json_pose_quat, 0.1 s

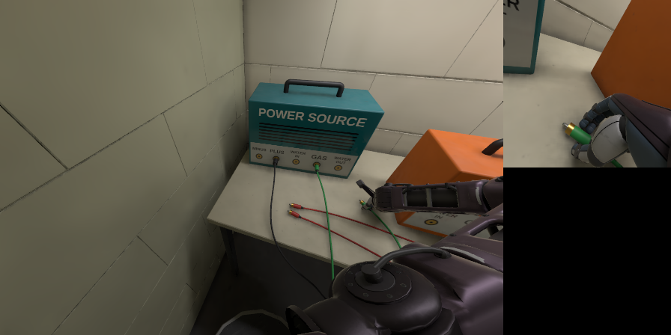R 244 -604 814, 24 -1 -97, -2 -100 0, 23, tips 13 22 105, 20 57 106, 5 57 105, -8 34 56, -18 33 50. Base. Head -28 43. Camera 123 -42 1360, 65 -34 -68, -46 -89 0
{"arm": {"position": [0.244, -0.604, 0.814], "rotation": [0.002, 0.993, -0.011, 0.118], "gripper": 0.023, "thumb": [0.013, 0.022, 0.105], "index": [0.020, 0.057, 0.106], "middle": [0.005, 0.057, 0.105], "ring": [-0.008, 0.034, 0.056], "little": [-0.018, 0.033, 0.050]}, "base": [0.000, 0.000, 0.000], "head": [-0.483, 0.750]}

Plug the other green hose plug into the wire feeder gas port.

{"arm": {"position": [0.244, -0.603, 0.813], "rotation": [0.001, 0.993, -0.011, 0.118], "gripper": 0.017, "thumb": [0.013, 0.028, 0.105], "index": [0.020, 0.051, 0.106], "middle": [0.005, 0.053, 0.106]}}
